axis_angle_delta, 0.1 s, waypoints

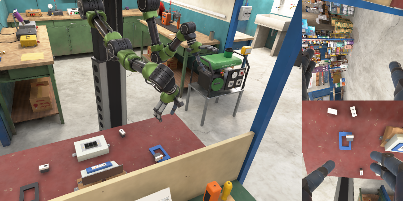R 755 -256 343, -11 0 -99, -8 -100 1, 62, tips 0 -40 146, 12 39 147, -12 38 146. L 636 220 457, 93 0 -36, -36 0 -93, 126, tips 0 75 145, 12 -74 147, -12 -74 147. Base. Camera 1279 -858 921, -61 59 -54, 67 74 4

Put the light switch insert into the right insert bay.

right position: -2.0 1.0 -0.1; rotation: 0.17 0.84 -0.52 9.6; gripper: 6.2; thumb: 0.0 0.0 0.0; index: 0.0 0.1 0.0; middle: 0.0 0.0 0.0
base: 0.1 0.1 0.0
